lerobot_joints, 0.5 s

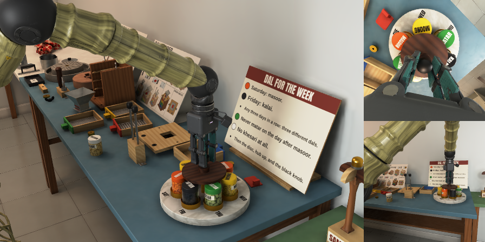R joints 151 37 4 97 -42 -58 -101, 719 -498 146, -1 0 -100, -94 -34 1, 31. Torso joints 521. Base. Camera 176 -1436 757, 41 81 -41, 88 -47 -4
{"j1.pos": 150.8, "j2.pos": 37.4, "j3.pos": 3.5, "j4.pos": 97.3, "j5.pos": -41.6, "j6.pos": -58.1, "j7.pos": -101.4, "grip.pos": 28, "t1.pos": 521.3, "forward.pos": 0.0, "left.pos": 0.0, "turn_left.pos": 0.0}

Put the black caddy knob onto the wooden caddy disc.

{"j1.pos": 151.0, "j2.pos": 35.5, "j3.pos": 1.6, "j4.pos": 97.5, "j5.pos": -39.1, "j6.pos": -56.4, "j7.pos": -93.4, "grip.pos": 22, "t1.pos": 521.2, "forward.pos": 0.1, "left.pos": 0.0, "turn_left.pos": 0.0}
